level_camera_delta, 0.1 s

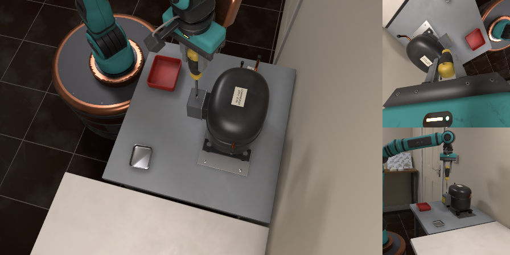R -7 548 367, 0 100 0, -79 0 62, 31. Camera 864, -2 93 37, 100 3 0

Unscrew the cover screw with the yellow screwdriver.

R498500502499573499490
